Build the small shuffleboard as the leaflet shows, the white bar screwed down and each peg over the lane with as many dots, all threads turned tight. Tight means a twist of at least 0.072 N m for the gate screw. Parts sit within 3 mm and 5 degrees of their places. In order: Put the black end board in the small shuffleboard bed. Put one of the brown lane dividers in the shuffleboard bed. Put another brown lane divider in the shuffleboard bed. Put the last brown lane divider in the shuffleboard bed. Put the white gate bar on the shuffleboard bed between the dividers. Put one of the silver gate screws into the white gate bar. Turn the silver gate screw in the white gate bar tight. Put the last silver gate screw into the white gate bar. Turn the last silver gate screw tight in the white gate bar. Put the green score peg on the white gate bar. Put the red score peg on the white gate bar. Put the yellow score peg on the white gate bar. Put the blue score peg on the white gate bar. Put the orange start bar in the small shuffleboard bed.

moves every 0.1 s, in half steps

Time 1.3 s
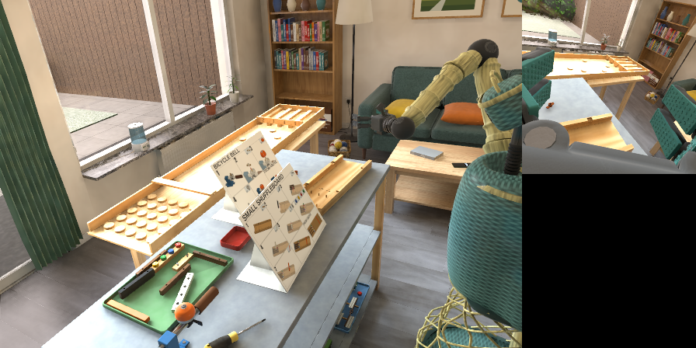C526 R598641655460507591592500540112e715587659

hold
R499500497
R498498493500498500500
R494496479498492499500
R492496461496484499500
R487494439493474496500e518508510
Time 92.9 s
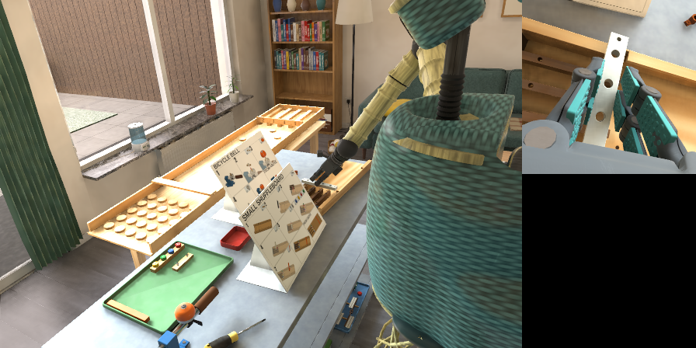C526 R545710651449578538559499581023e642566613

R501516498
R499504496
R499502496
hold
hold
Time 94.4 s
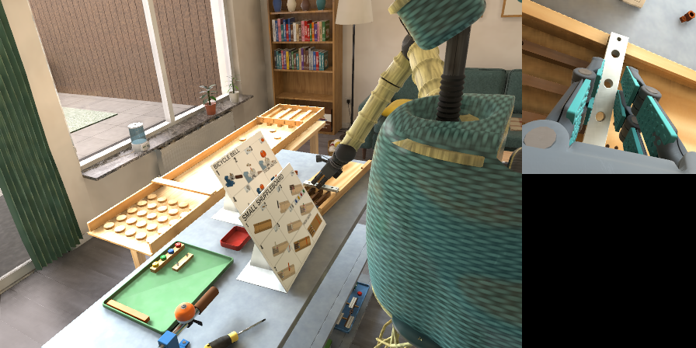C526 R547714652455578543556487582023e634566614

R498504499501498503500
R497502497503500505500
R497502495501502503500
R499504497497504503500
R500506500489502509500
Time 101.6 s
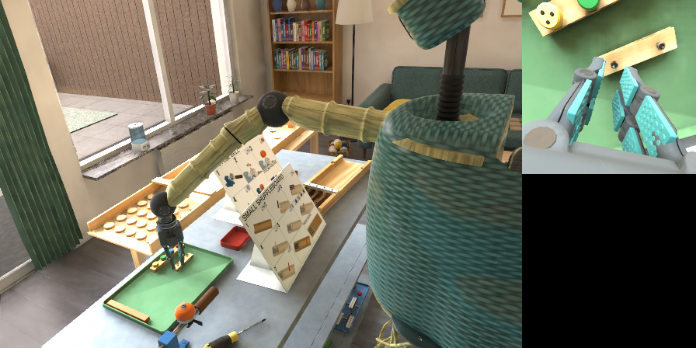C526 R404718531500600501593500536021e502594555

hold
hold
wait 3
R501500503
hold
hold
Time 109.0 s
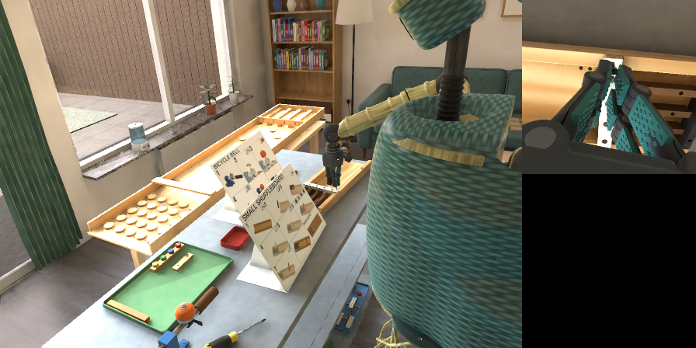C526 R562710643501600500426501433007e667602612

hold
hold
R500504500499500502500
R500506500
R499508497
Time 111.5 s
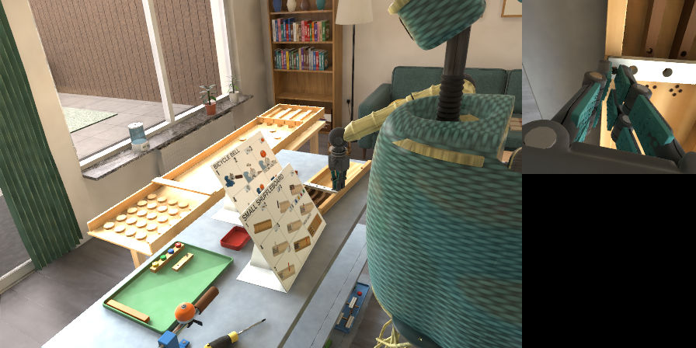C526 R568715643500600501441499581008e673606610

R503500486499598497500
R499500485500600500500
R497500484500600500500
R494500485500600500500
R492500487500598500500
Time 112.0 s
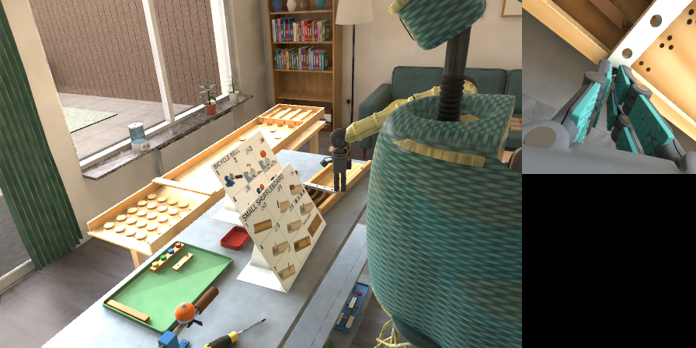C526 R569715639501600500532500595008e674607609

R489500488500598500500e499504504
R489500490500600500500
R488500492500600500500
R487500496500598500500
R484500497500598500500
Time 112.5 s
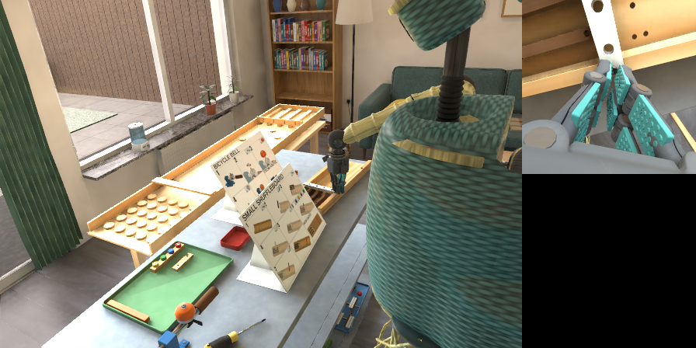C526 R566715636500600499596500529008e672607610

R485500499500598500500
R486500504500600500500
R487500506503598499500
R489500507503598499500
R490500509501600498500
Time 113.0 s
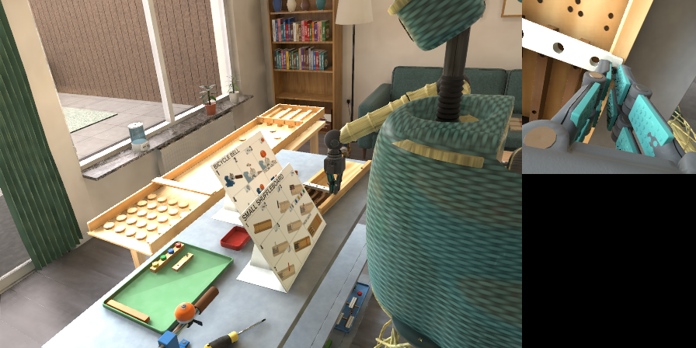C526 R562715637500600499580500440008e668604612

R492500512501602498500
R494500513503600499500
R497500509503570499500
R499500504502530501500
hold
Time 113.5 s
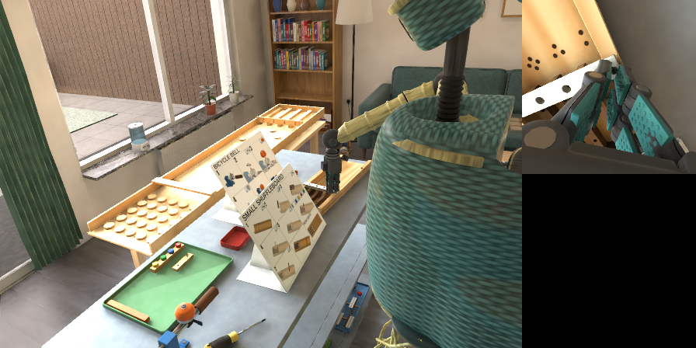C526 R561715639499600500521500402008e665603613

hold
R500500500501500498510
R500500500501500498509
hold
R501498498
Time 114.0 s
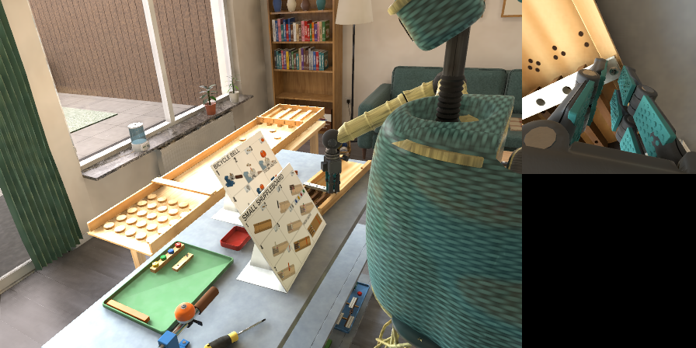C526 R561715640500600500521500402017e665603613

R501498498500498500500
R500498494499468502500e507510498
R502500488499428502500
R506500487500406500500
R508498488500400500500
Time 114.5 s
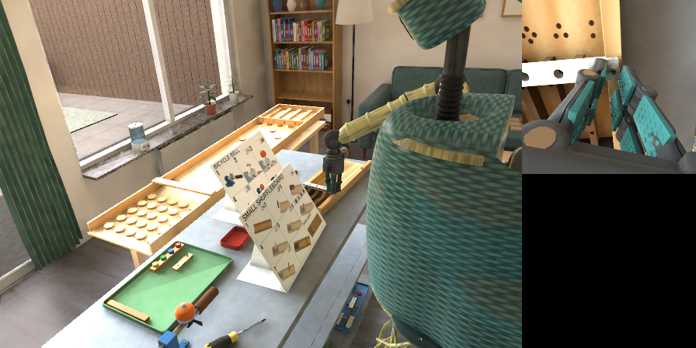C526 R562715638500600500562500421017e667604613

R510498489499398502500
R513500492499398502500
R514500496500400500500
R513500498500400500500
R511498499500402500500
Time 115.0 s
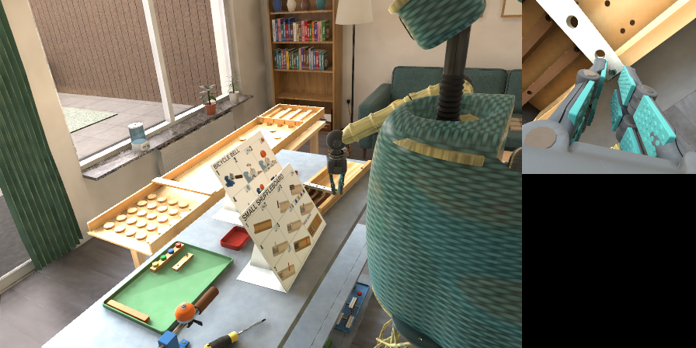C526 R565715636500600500600500506017e671606611

R510498501500404500500
R511498504500404500500
R511500506500404500500
R508500507500404500500
R507500511498404499500
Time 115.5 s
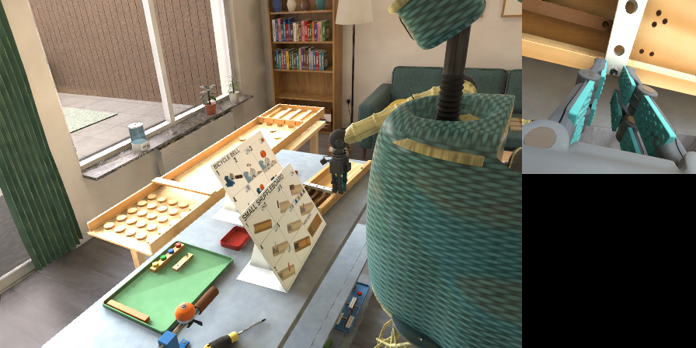C526 R568715638500600500555500583017e673607610

R504498512497402501500
R502498513499402502500
R499498510500404500500
R496498511500404500500
R494500511499402502500
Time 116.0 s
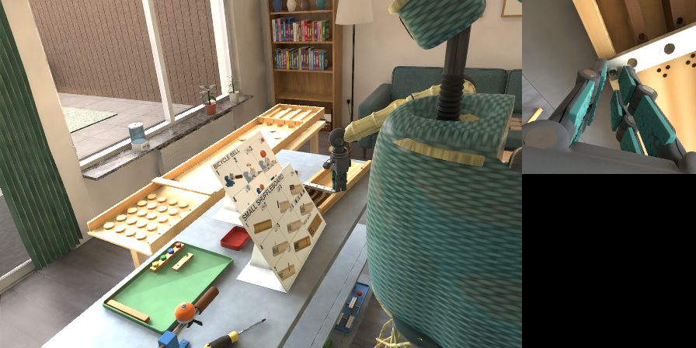C526 R569715642501600500466500594017e672606610

R492500510499402502500e494500504
R490498509500400500500
R489498507500400500500
R486498504499400502500
R487500502499398502500
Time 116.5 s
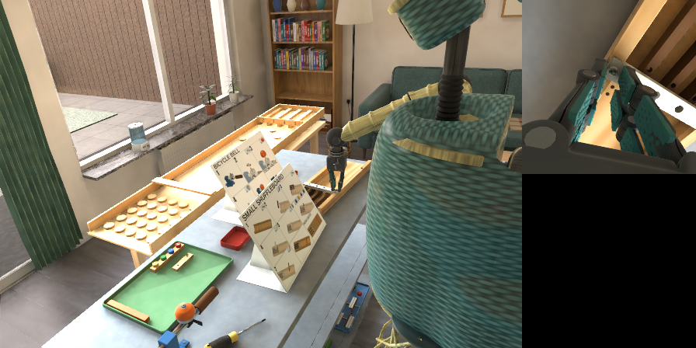C526 R566715644500600500404500527017e669605612

R485500499502398501500
R487498496502400501500
R487498494500398500500
R488498492500396500500
R489498490499398502483
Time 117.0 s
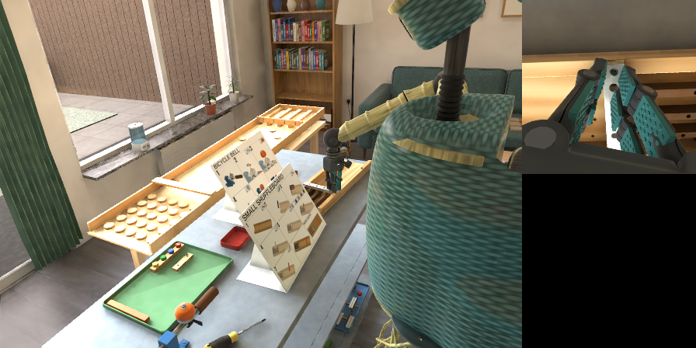C526 R562715643500600501424500435017e665602613

R492500491499428502500
R497500495500470500500
hold
hold
R503500503500532500500
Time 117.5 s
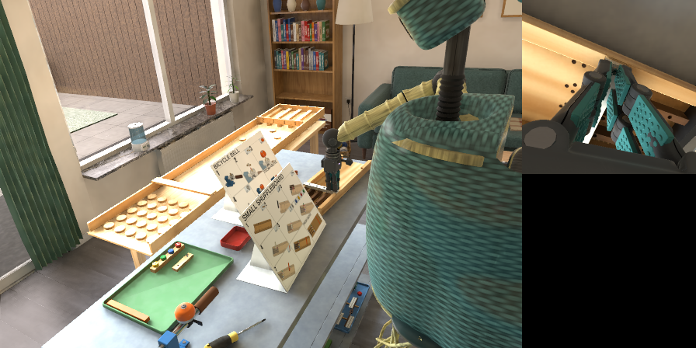C526 R561715642499600500450500414008e664602614

R508500507501576498500
R510500508501600498500e509510497
R513500506501602498500
R514498503501600498500
R513498500501602498500
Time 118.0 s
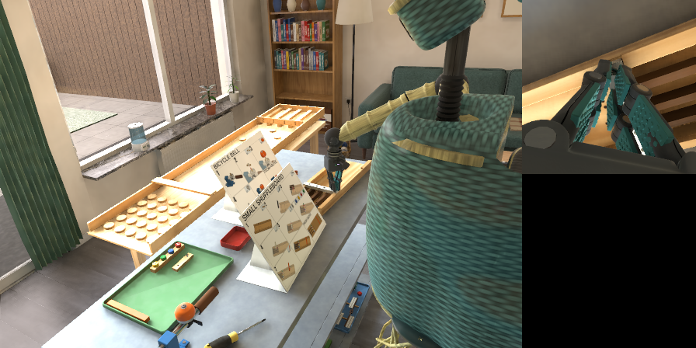C526 R564715644500600500404500472008e667604612

R513498498501602498500
R513498494501600498500
R511498491501600498500
R510498489501602498500
R508498488501600498500
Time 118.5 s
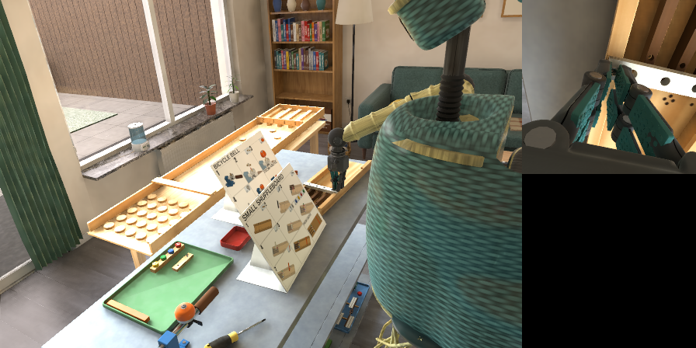C526 R568715643500600500423500564008e672606611

R504498487501600498500
R503498486500598500500
R501498485500596500500
R499498485500596500500
R496498486500598500500
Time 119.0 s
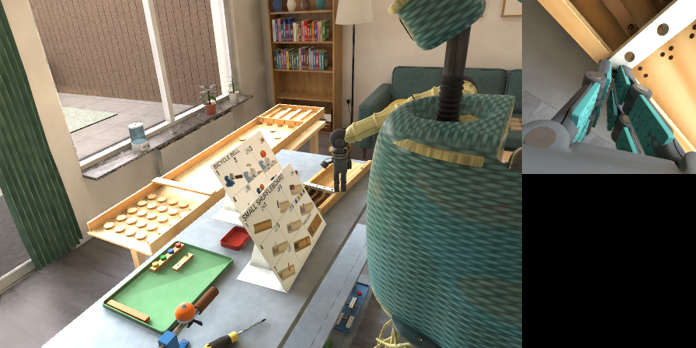C526 R569716640501600500516499599008e674607609

R494498487500596500500
R491498489500596500500
R489498490500596500500
R488498492500596500500
R487498494500596500500
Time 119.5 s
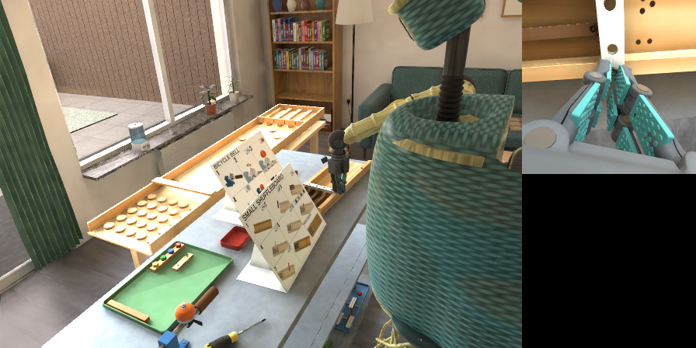C526 R567716637500600500588500547008e672606610

R487498496500598500500
R485498499500598500500e492498506
R485498501501598498500
R486498504503600499500
R487498506503602499500
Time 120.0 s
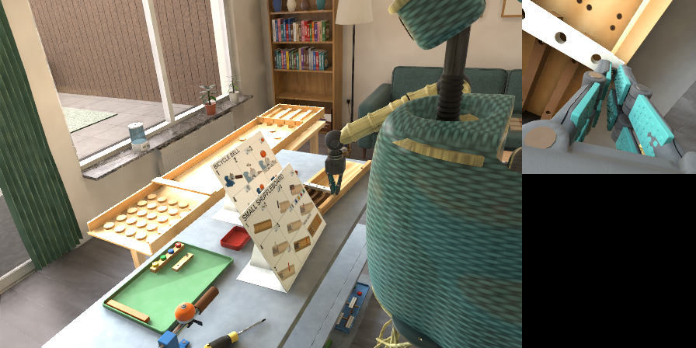C526 R563716637500600499590500456008e668605612

R489498509502602501500
R492498510502600501500
R494498511503598499500
R497498508501570498500
R499498504501530498500
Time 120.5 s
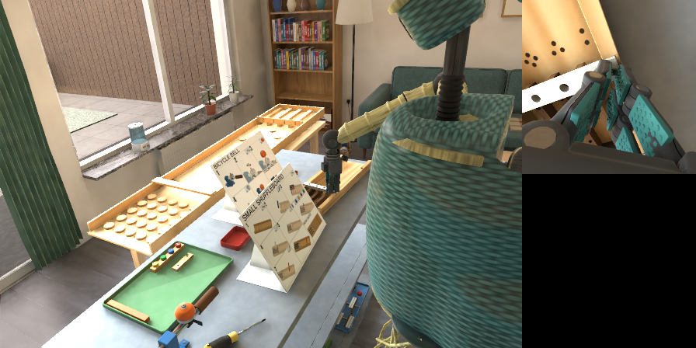C526 R561716639499600499524500403008e665603613

hold
hold
R501498498502498501510
R501498498502498501509
R500498500500500500500
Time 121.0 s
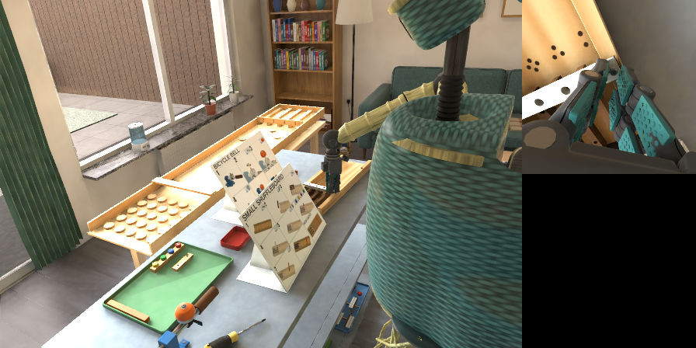C526 R561716639499600500521500402014e666603613

hold
R499498497500488500500
R503496491500448500500
R504496487500414500500
R507498485500402500500
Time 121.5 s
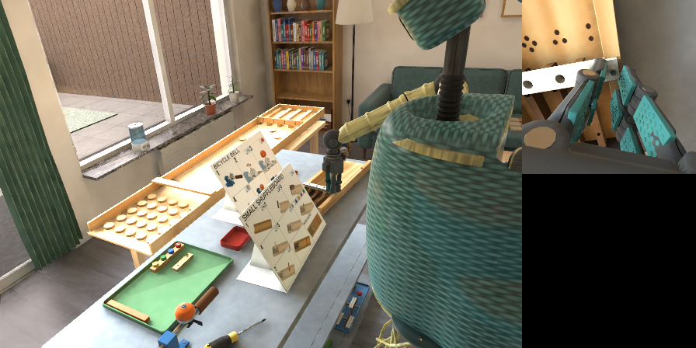C526 R562715638500600500554500416017e666604613

R508500488499398502500
R511500491499398502500
R513498494500398500500
R512498496500400500500
R513500498500402500500
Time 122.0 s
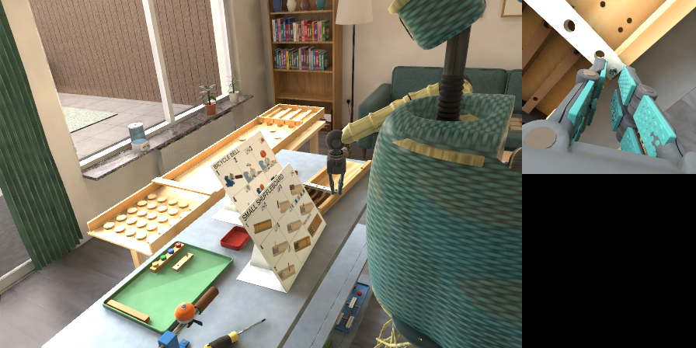C526 R565715636500600500600500497017e670605611

R513500500500404500500
R512498502500404500500
R511498506500402500500
R508500507498404499500
R508500509498404499500e507506498
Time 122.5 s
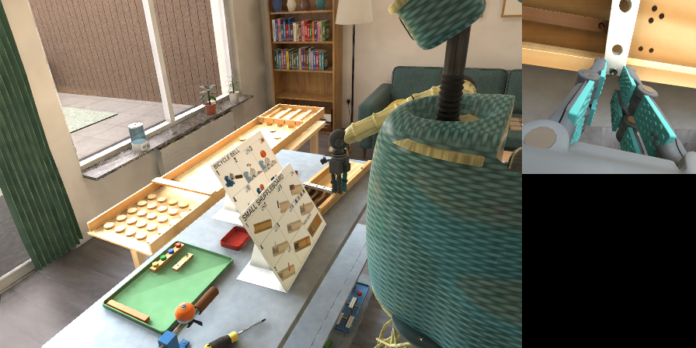C526 R568715638501600500563500578017e673606610

R505500510499404502500e509510499
R504500512499402502500
R502498513500402500500
R498498512500402500500
R494498511500402500500
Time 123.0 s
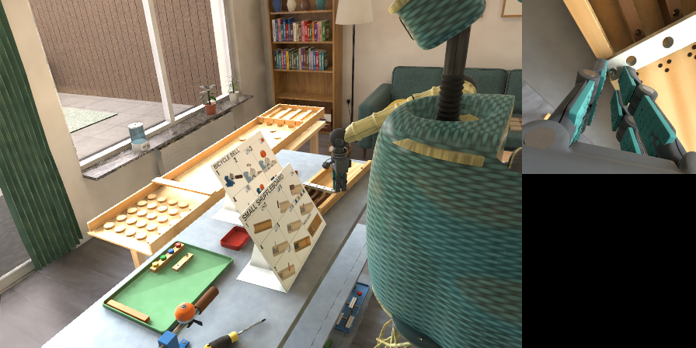C526 R569715641501600500475500597017e673607610

R492498510500402500500
R490498509499400502500
R489498507499400502500
R488500504500400500500
R486500504500400500500
